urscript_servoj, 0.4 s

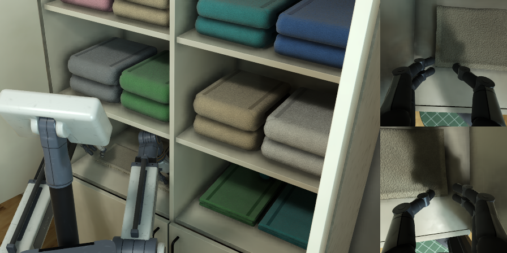R joints 15 110 11 -17 -95 115, 480 -356 905, 15 -33 -93, -71 -70 14, 34, tips 0 -26 146, 12 25 147, -12 25 147. L joints -18 103 242 10 -82 63, 735 -94 908, 28 -28 -92, -70 -71 0, 34, tips 0 26 146, 12 -25 147, -12 -25 147. Torso joints 472. Camera -979 -85 2026, 84 -20 -51, -21 -98 2
servoj([0.2596, 1.9127, 0.011, -0.2898, -1.6657, 2.0155]) # right
rq_move(187) # right
set_thumb([0.000, -0.026, 0.146]) # right
set_index([0.012, 0.025, 0.147]) # right
set_middle([-0.012, 0.025, 0.147]) # right
servoj([-0.3088, 1.7915, 0.242, 0.1798, -1.4279, 1.1081]) # left
rq_move(186) # left
set_thumb([0.000, 0.026, 0.146]) # left
set_index([0.012, -0.025, 0.147]) # left
set_middle([-0.012, -0.025, 0.147]) # left
set_torso([0.472])

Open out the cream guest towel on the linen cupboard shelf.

servoj([0.2735, 1.9070, 0.014, -0.2697, -1.6659, 2.0048]) # right
rq_move(186) # right
servoj([-0.3169, 1.7892, 0.248, 0.1515, -1.4326, 1.1109]) # left
rq_move(187) # left
